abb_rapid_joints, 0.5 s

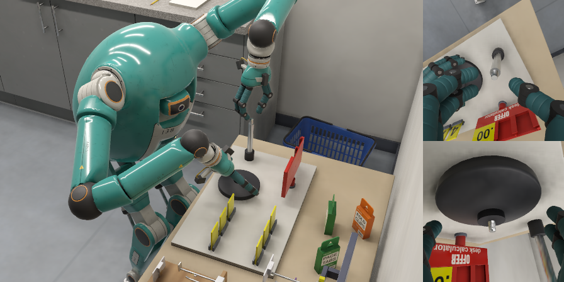R joints 62 63 -21 123 88 -75 -97, 469 -109 49, 18 62 -77, -93 35 6, 123, tips 0 -71 146, 12 69 147, -12 69 147. L joints 153 52 -99 103 -51 77 145, 421 13 184, -2 -8 -100, 32 94 -8, 35, tips 0 27 146, 12 -25 147, -12 -25 147. Torso joints 385. Base. Camera 1061 -1018 985, -48 64 -60, 79 61 0
T_ROB_R: MoveAbsJ [62.2,63.0,-20.8,122.9,88.1,-74.9,-96.6], vmax, fine, tool0;
T_ROB_R: g_MoveTo 122.8;
T_ROB_R: Set_thumb [0.0,-70.7,145.8];
T_ROB_R: Set_index [11.5,69.2,147.0];
T_ROB_R: Set_middle [-11.5,69.2,147.0];
T_ROB_L: MoveAbsJ [152.8,52.0,-98.8,103.0,-50.7,77.1,145.5], vmax, fine, tool0;
T_ROB_L: g_MoveTo 35.1;
T_ROB_L: Set_thumb [0.0,26.9,145.9];
T_ROB_L: Set_index [11.5,-25.3,146.9];
T_ROB_L: Set_middle [-11.5,-25.3,146.9];
Set_torso [385.4];
Set_base [0.0,0.0,0.0];

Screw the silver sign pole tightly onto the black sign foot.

T_ROB_R: MoveAbsJ [59.9,62.7,-21.4,122.6,86.6,-73.5,-98.2], vmax, fine, tool0;
T_ROB_R: g_MoveTo 109.7;
T_ROB_R: Set_thumb [0.0,-64.3,145.8];
T_ROB_R: Set_index [11.5,61.6,147.0];
T_ROB_R: Set_middle [-11.5,61.6,147.0];
T_ROB_L: MoveAbsJ [148.1,51.1,-101.5,107.7,-56.4,70.1,148.1], vmax, fine, tool0;
T_ROB_L: g_MoveTo 14.5;
T_ROB_L: Set_thumb [0.0,15.7,145.9];
T_ROB_L: Set_index [11.5,-14.5,147.0];
T_ROB_L: Set_middle [-11.5,-14.5,147.0];
